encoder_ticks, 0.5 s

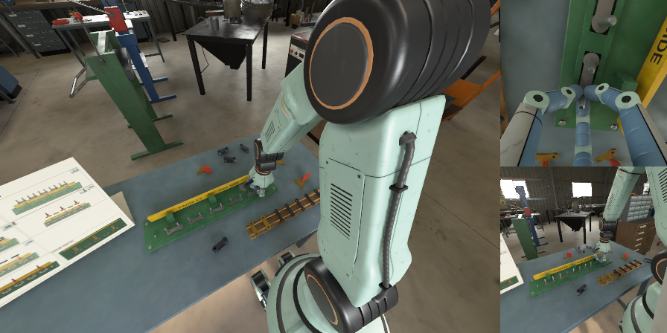R joints 6 12 134 11 21 3, 339 -23 34, 8 4 -100, 95 -31 6, 2, tips 0 -10 146, 7 4 145, -8 4 145. Torso joints 261. Base. Head -28 52. Camera 39 175 643, 54 -29 -79, -47 -88 0
2114,2187,3573,2170,2288,2077,2,0,-10,146,7,4,145,-8,4,145,261,0,0,2048,1729,2639

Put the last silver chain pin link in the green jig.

2088,2251,3459,2054,2470,2182,0,0,-8,145,5,2,144,-6,3,144,261,0,0,2048,1729,2639
